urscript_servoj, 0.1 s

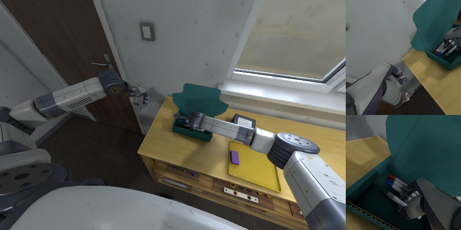R joints 65 14 -93 86 29 -73 86, 575 27 21, 0 1 -100, 100 -2 0, 10, tips 15 32 124, 24 58 125, 6 56 124, -10 43 56, -22 42 51. L joints 49 73 -50 120 60 -65 36, 512 313 191, 0 0 -100, -99 17 0, 26, tips 15 -26 124, 23 -67 125, 6 -68 125, -10 -40 66, -22 -39 59. Torso joints 720. Base. Camera 124 22 629, 63 19 -75, 29 -96 0
servoj([1.1410, 0.2404, -1.6297, 1.5069, 0.5017, -1.2804, 1.4948]) # right
rq_move(228) # right
set_thumb([0.015, 0.032, 0.124]) # right
set_index([0.024, 0.058, 0.125]) # right
set_middle([0.006, 0.056, 0.124]) # right
set_ring([-0.010, 0.043, 0.056]) # right
set_little([-0.022, 0.042, 0.051]) # right
servoj([0.8551, 1.2746, -0.8665, 2.0931, 1.0476, -1.1379, 0.6294]) # left
rq_move(185) # left
set_thumb([0.015, -0.026, 0.124]) # left
set_index([0.023, -0.067, 0.125]) # left
set_middle([0.006, -0.068, 0.125]) # left
set_ring([-0.010, -0.040, 0.066]) # left
set_little([-0.022, -0.039, 0.059]) # left
set_torso([0.720])
set_base([0.000, 0.000, 0.0000])

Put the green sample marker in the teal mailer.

servoj([1.1441, 0.2433, -1.6260, 1.5132, 0.5105, -1.2846, 1.4901]) # right
rq_move(213) # right
set_thumb([0.015, 0.028, 0.124]) # right
set_index([0.024, 0.062, 0.125]) # right
set_middle([0.006, 0.060, 0.124]) # right
set_little([-0.021, 0.042, 0.051]) # right
set_thumb([0.015, -0.027, 0.124]) # left
set_ring([-0.010, -0.040, 0.067]) # left
set_little([-0.021, -0.039, 0.060]) # left
